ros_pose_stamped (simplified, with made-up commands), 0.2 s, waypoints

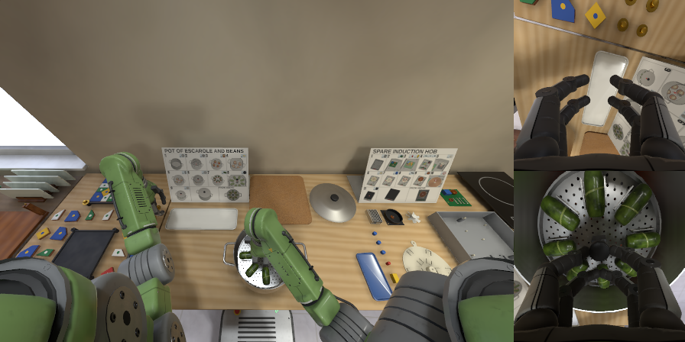R 300 -12 135, 0 0 -100, -100 4 0, 25, tips 18 -20 146, 18 21 147, -18 6 141, -18 -5 141. L 453 407 190, 0 0 -100, 98 21 0, 29, tips 19 22 146, 18 -23 146, -18 -22 146, -18 22 146. Base. Head 0 49. Camera 110 2 822, 65 0 -76, 0 -100 0
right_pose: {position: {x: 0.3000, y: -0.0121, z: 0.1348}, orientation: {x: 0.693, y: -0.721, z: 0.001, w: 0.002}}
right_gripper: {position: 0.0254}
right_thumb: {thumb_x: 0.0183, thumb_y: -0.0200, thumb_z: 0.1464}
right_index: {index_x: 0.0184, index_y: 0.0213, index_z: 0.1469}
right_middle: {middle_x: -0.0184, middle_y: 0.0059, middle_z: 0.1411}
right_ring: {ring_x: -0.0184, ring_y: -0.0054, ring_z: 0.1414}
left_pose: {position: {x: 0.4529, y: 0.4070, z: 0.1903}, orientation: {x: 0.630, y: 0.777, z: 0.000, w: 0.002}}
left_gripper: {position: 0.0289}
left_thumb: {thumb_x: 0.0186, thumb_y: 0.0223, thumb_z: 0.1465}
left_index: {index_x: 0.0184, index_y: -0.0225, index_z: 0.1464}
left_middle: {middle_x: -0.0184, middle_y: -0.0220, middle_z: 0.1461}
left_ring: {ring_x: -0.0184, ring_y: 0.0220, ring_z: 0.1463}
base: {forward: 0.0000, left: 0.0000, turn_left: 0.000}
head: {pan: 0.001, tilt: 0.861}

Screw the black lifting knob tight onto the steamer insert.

right_pose: {position: {x: 0.3060, y: -0.0152, z: 0.1334}, orientation: {x: 0.517, y: -0.856, z: 0.001, w: 0.002}}
right_gripper: {position: 0.0105}
right_thumb: {thumb_x: 0.0184, thumb_y: -0.0011, thumb_z: 0.1385}
right_index: {index_x: 0.0184, index_y: -0.0062, index_z: 0.1357}
right_middle: {middle_x: -0.0184, middle_y: -0.0032, middle_z: 0.1361}
right_ring: {ring_x: -0.0184, ring_y: 0.0042, ring_z: 0.1369}
left_pose: {position: {x: 0.4530, y: 0.4068, z: 0.1904}, orientation: {x: 0.630, y: 0.777, z: 0.000, w: 0.001}}
left_gripper: {position: 0.0290}
left_thumb: {thumb_x: 0.0185, thumb_y: 0.0224, thumb_z: 0.1465}
left_index: {index_x: 0.0184, index_y: -0.0223, index_z: 0.1463}
left_middle: {middle_x: -0.0184, middle_y: -0.0217, middle_z: 0.1460}
left_ring: {ring_x: -0.0184, ring_y: 0.0212, ring_z: 0.1463}
base: {forward: -0.0002, left: 0.0000, turn_left: 0.000}
head: {pan: -0.002, tilt: 0.861}
